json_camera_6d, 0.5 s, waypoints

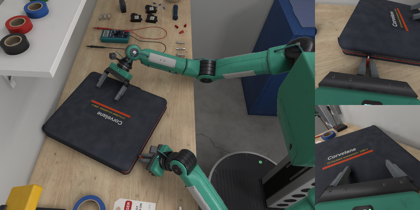R -226 -64 1082, -55 83 4, -76 -52 38, 110. L -59 214 948, -70 9 70, 44 -72 54, 10. Camera 1810, 0 -59 -81
{"right": {"position": [-0.226, -0.064, 1.082], "rotation": [-0.337, -0.172, -0.926, -0.764, -0.524, 0.375], "gripper": 0.110}, "left": {"position": [-0.059, 0.214, 0.948], "rotation": [-0.556, -0.687, -0.467, 0.440, -0.721, 0.535], "gripper": 0.010}}

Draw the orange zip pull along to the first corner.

{"right": {"position": [-0.226, -0.057, 1.093], "rotation": [-0.345, -0.146, -0.927, -0.765, -0.529, 0.367], "gripper": 0.110}, "left": {"position": [-0.015, 0.139, 1.000], "rotation": [-0.557, -0.682, -0.473, 0.440, -0.726, 0.528], "gripper": 0.000}}
